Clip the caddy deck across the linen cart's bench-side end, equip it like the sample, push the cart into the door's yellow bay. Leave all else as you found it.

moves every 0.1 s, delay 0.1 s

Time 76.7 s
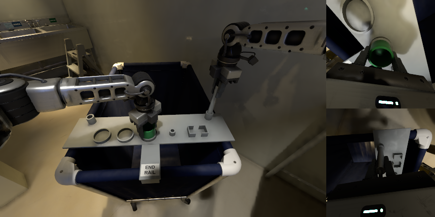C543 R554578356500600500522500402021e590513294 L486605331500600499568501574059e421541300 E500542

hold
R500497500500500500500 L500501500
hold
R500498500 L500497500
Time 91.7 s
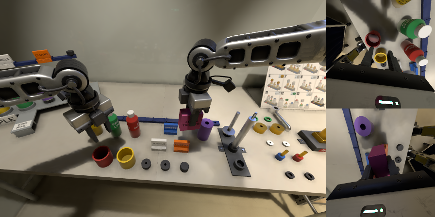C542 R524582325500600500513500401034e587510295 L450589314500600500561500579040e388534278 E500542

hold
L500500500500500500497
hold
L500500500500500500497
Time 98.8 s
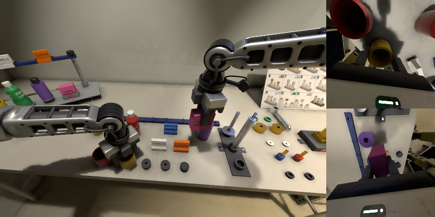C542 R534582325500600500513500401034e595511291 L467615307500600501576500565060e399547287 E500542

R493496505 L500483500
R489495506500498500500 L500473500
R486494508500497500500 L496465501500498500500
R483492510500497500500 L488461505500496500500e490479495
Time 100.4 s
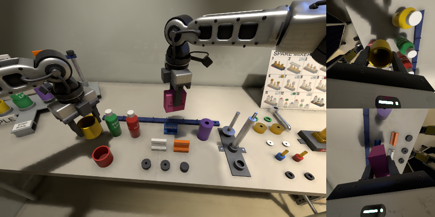C542 R511572339500600500526500403034e572510300 L439586320500600500550500586060e384533273 E500542

R500500501
hold
R500500500500499500500 L501500499
hold
hold
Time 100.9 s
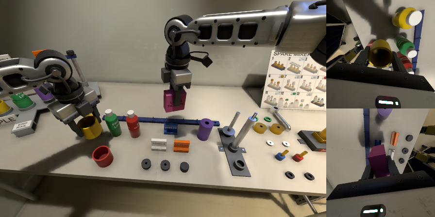C542 R511572339500600500526500403034e571510300 L439586319500600500551500586060e384533273 E500542

hold
B500500501
B500500505
B500500510
B500500516
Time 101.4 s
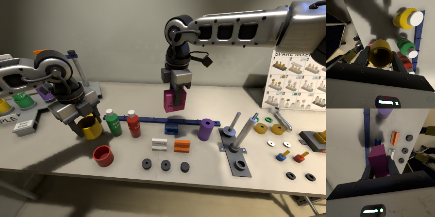C542 R511572339500600500526500404034e572510300 L439586319500600500551500586060e384533273 E500542

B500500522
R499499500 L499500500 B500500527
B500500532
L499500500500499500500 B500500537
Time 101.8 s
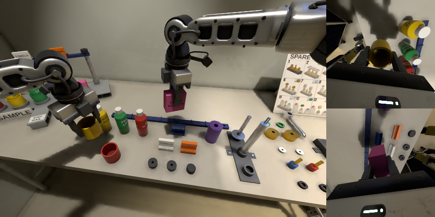C542 R511572339500600500526500404034e572510299 L439586319500600500551500586060e385533274 E500542

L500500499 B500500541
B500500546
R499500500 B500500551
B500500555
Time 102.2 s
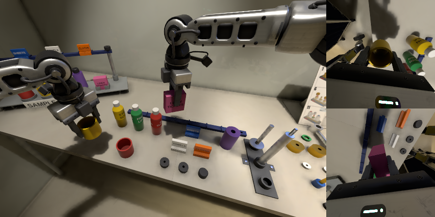C542 R511572339500600500526500404034e573510298 L439586319500600500550500587060e385533275 E500542

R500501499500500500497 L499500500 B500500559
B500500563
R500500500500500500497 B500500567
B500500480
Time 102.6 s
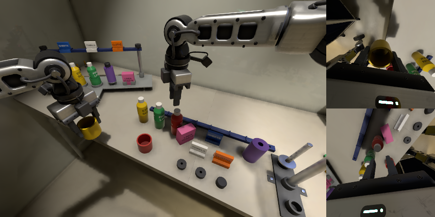C542 R511572339500600500526500404027e573510298 L438586319500600500550500587060e385533275 E500542

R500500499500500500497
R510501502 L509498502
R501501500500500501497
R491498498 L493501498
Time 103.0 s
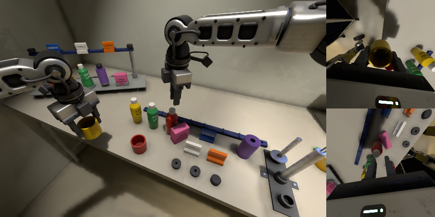C543 R511572339499600500526500403021e570510300 L438586319499600500550500587060e383533272 E500542

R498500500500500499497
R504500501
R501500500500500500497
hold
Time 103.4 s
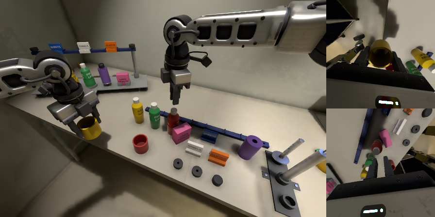C543 R511572339500600500526500403015e571510300 L438586319500600500550500587060e383533272 E500542

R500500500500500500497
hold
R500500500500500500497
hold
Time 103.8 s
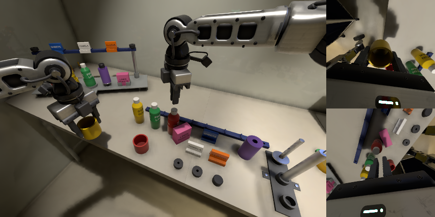C542 R511572339500600500526500404008e571510300 L439586319500600500550500587060e384533272 E500542

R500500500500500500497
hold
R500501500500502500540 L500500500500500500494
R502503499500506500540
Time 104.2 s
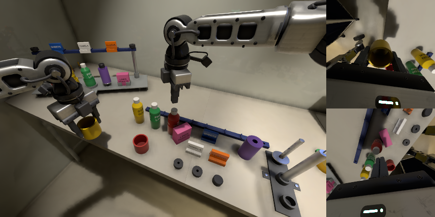C542 R511572339500600500526500403001e571510300 L439586319500600500550500587060e384533272 E500542

R503505498500511500540 L500500500500500500494
R504506498500516500540
R505507497500518500540
R505508497500518500514
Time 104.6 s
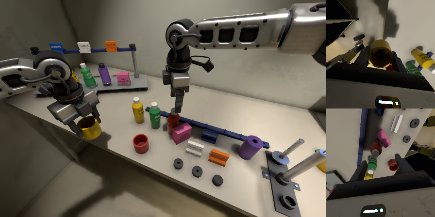C542 R512574338500600500511500401078e572510300 L439586319500600500550500587060e384533272 E500542

R505508498500518500500
R505508497500518500500
R505508497500519500500
R505508497500519500500
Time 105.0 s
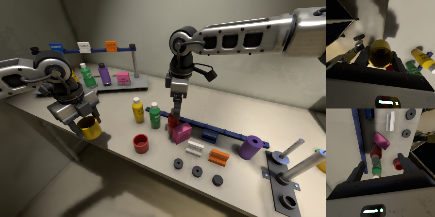C542 R514578337500600500479500402092e575511299 L439586319500600500550500587060e384533272 E500542

R505508497500518500500
R505508498500518500500
R505508498500519500500
R505508497500519500500e502498499
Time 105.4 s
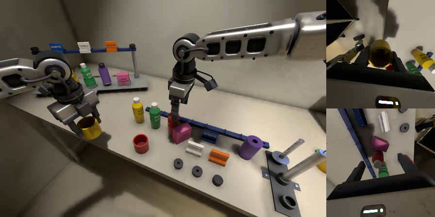C542 R516582336500600500452500412092e577511299 L439586319500600500550500587060e384533272 E500542

R504508497500518500500e503497498
R505508497500518500500
R505508497500518500500
R505509497500518500500
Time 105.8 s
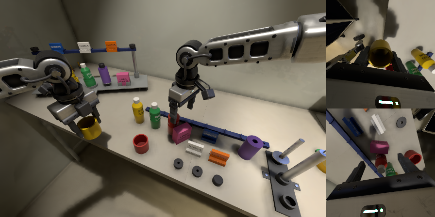C542 R519585334500600500429500429092e578511298 L439586319500600500550500587060e384533272 E500542

R504513497500517500500
R504521498500515500500
R503524499500511500500
R502520499500506500500
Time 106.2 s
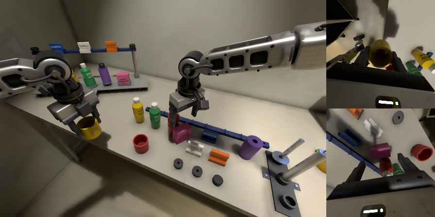C542 R520591333500600500415500447092e579512299 L439586319500600500550500587060e384533272 E500542

R500514500
R500506500
hold
R500500500
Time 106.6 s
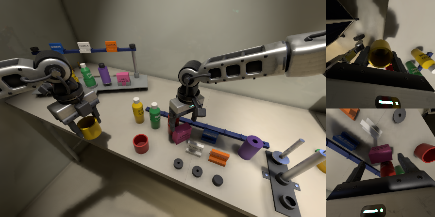C542 R521597333500600500413500451092e579515299 L439586319500600500550500587060e384533272 E500542

hold
hold
R500506500500501500500
R500513500500502499500
R500521500
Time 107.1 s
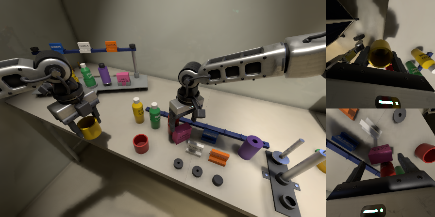C542 R521599333500600500412500452092e579516300 L439586319500600500550500587060e384533272 E500542

R500526501
R500523500
R500515500
R500507500
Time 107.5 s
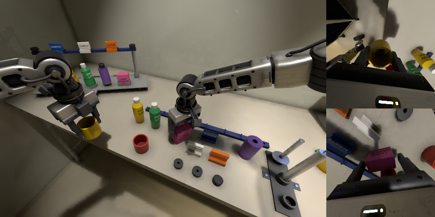C543 R521609333501600500412501453092e577521301 L439586319500600500550500587060e384533272 E500542

hold
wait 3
R500499500
hold
hold
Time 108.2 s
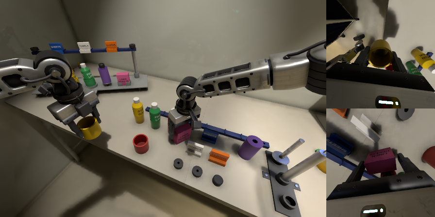C542 R521610333501600500412501453092e576522301 L439586319500600500550500587060e384533272 E500542

hold
R501500500500500500497
hold
R500500500500500500497
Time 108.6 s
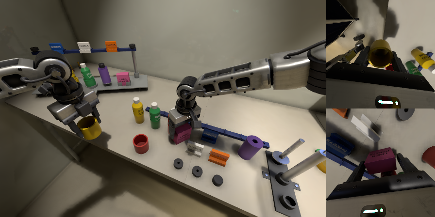C542 R521610333501600500412501453089e576522301 L439586319500600500550500587060e384533272 E500542

hold
R500500500500500500497
R500500500
R500500500500500500497
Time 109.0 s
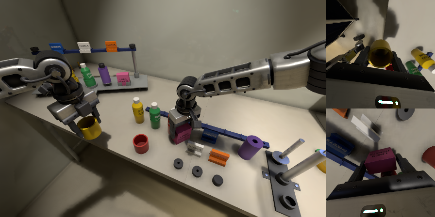C542 R521610333501600500412501453083e577522301 L439586319500600500550500587060e384533272 E500542

hold
R500500500500500500497
hold
R500500500500500500497
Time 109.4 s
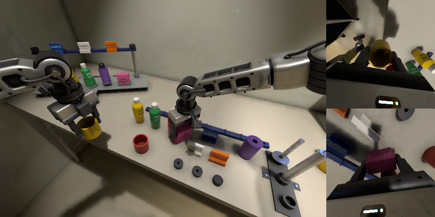C542 R521610333501600500412501453077e577522301 L439586319500600500550500587060e384533272 E500542

hold
R500500500500500500497
hold
R500500500500500500497
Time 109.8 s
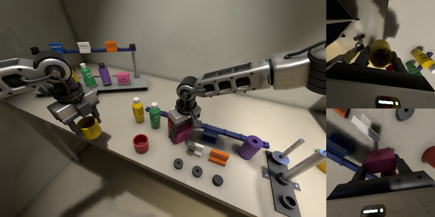C542 R521610333501600500412501453071e577522301 L439586319500600500550500587060e384533272 E500542

hold
R500500500500500500497
hold
R500496500e498495500
R500490500
R499478500
R500464500
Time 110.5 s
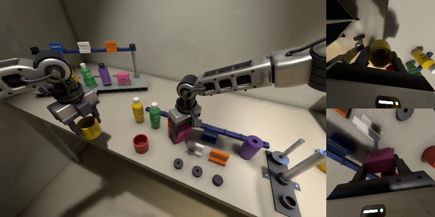C543 R521608333501600500412501453069e576520301 L439586319500600500550500587060e384533272 E500542

R500454500
R499448500 L500500500
R499446501499501500500
R497447501499502500500
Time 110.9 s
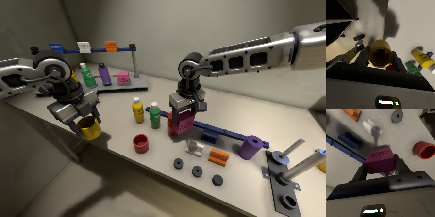C542 R521589333500600500412501453069e579511298 L439586319500600500550500587060e384533272 E500542

R491457505500506500500
R482472511500512500500e479486501
R478486513500514500500 L500501500
R482495511500512500500
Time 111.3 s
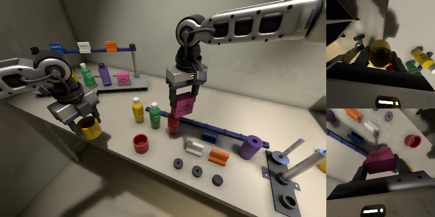C542 R516570336500600500408500462069e575503297 L439586319500600500550500587060e384533273 E500542

R489499506500508500500
hold
hold
hold
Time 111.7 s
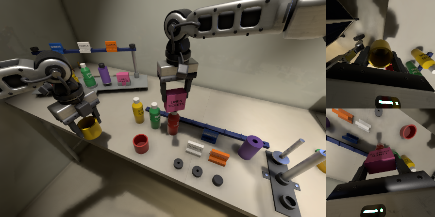C542 R511569339500600499404500474069e569503298 L439586319500600500550500587060e384533272 E500542

hold
hold
B500500503
B500500509
B500500516
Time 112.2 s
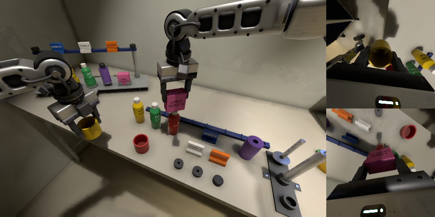C542 R511569339500600500404500474069e569503298 L439586319500600500550500587060e384533273 E500542

B500500522
R499499501 B500500528
B500500534
R499500500 L499500500 B500500540
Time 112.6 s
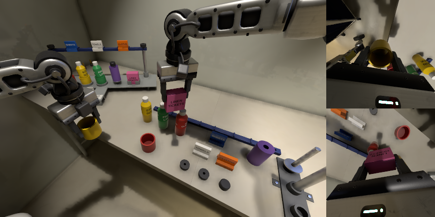C542 R511569339500600500404500473069e570503297 L439586319500600500550500587060e384533274 E500542

B500500546
B500500551
B500500556
B500500561
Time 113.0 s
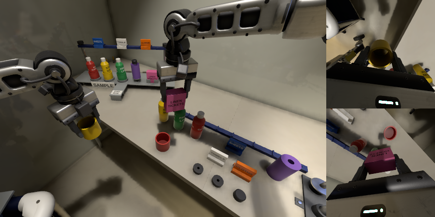C543 R511569339500600500404500473069e571503296 L438586319500600500550500587060e385533275 E500542

B500500565
R499499500 B500500569
B500500572
L499500499 B500500575
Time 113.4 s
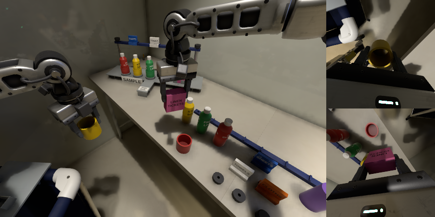C543 R511569339500600499404500474069e571503296 L438586319500600500550500587060e385533275 E500542

B500500578
B500500580
B500500581
B500500583
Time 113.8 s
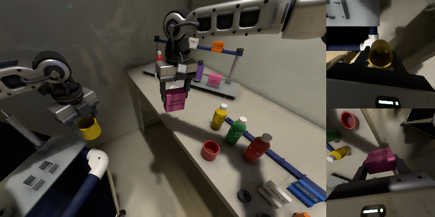C543 R511569339500600499404500473069e571503296 L438586319500600500550500587060e385533276 E500542

B500500584
B500500584
B500500583
B500500582
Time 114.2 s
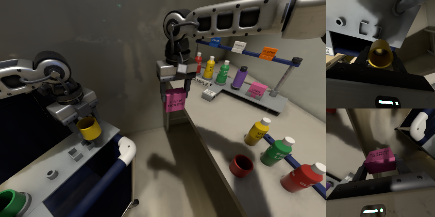C543 R511569339500600499404500474069e571503296 L438586319500600500550500587060e385533276 E500542

B500500581
B500500579
B500500577
B500500574
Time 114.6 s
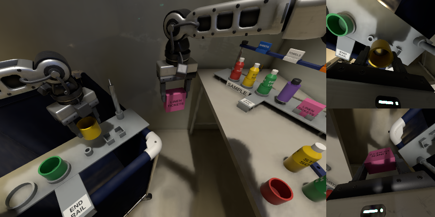C543 R511569339500600499404500474069e571503296 L438586319500600500550500587060e385533275 E500542

B500500570
B500500567
L501499500 B500500563
B500500559
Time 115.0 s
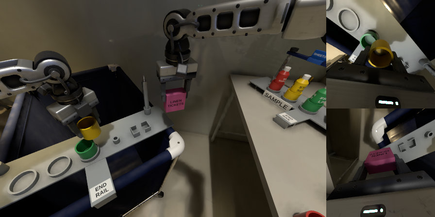C543 R511569339500600499404500474069e571503296 L438586319500600500550500587060e385533275 E500542

B500500554
B500500548
R501500499 B500500543
B500500537
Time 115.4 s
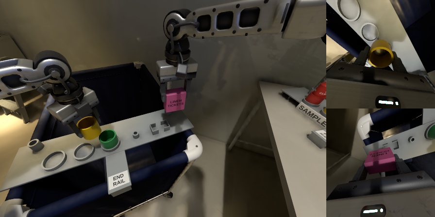C542 R511569339500600500404500473069e570503297 L438586319500600500550500587060e385533274 E500542

B500500532
B500500526
L501500501 B500500519
B500500512
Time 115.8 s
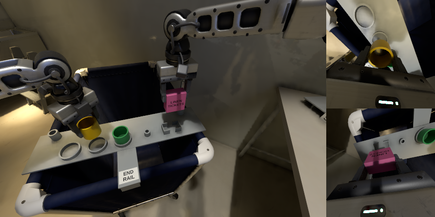C542 R511569339500600500404500474069e570503297 L438586319500600500550500587060e384533273 E500542

R501500500 B500500506
hold
R501499500
hold
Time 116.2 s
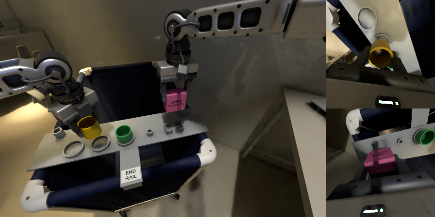C542 R511569339500600500404500474069e569503298 L439586319500600500550500587060e384533272 E500542

hold
R500501500 L500501500
R500505500 L500504500
R501513500 L501509500
R502525500500501500500 L502513501
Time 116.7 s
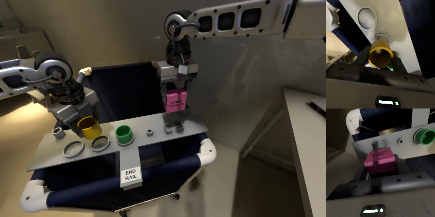C542 R511570339500600500404500474069e569503298 L439587319500600500550500587060e384533273 E500542

R502535500 L502517502500501500500
R502537500 L502518501
R502533500 L501518500
R501525499 L500515500
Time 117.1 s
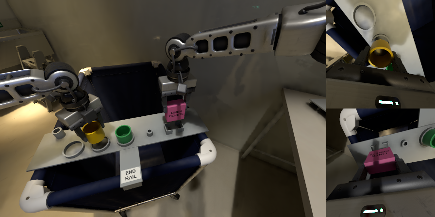C543 R512584339500600499403500474069e570509300 L439594320500600500551500586060e385536273 E500542

R500516499 L501511500
R500507500
L500501500
hold
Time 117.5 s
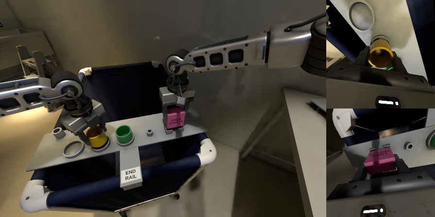C543 R512592339500600500403500474069e569513301 L440599320500600500551500586060e385537273 E500542

hold
L500500500
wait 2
R500503500501501501500 L500503500
R500506500502501501500 L500506500
R501507500 L500507500
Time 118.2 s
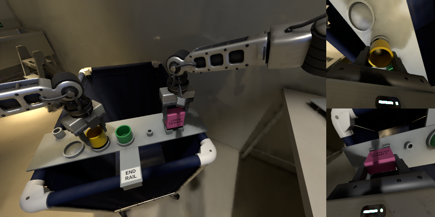C542 R512592339499600501403500475069e570513301 L440600320500600500551500586060e385538273 E500542

R500506500 L500506500
R500506500 L500506500
R500505500 L500505500
L500503500
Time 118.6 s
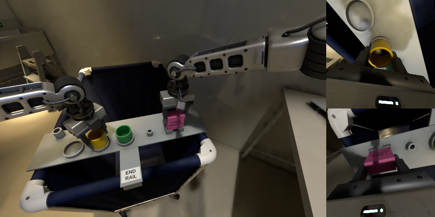C542 R512595339499600501403500475069e570515302 L440603320500600500551500586060e385539274 E500542

hold
hold
R499505500 L500502500
R499511500 L500505500
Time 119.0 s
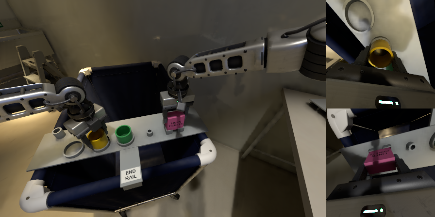C542 R512596339499600501403500475069e570515302 L440603320500600500551500586060e385539274 E500542

R500512500 L500506500
R501509500 L500505500
R501505499
R500502500
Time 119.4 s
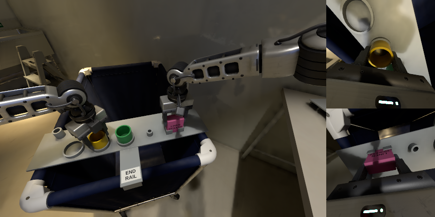C542 R512600339499600502403500475069e569518302 L440605320500600500551500586060e385540274 E500542

R500502500500501500500
hold
hold
R500502500500500500523 L500502500500500499521
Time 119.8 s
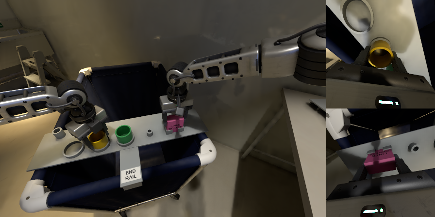C542 R512600339500600502403500476069e569518302 L440605320500600500551500586060e385540274 E500542

hold
R500501500
hold
R500499500 L500498500
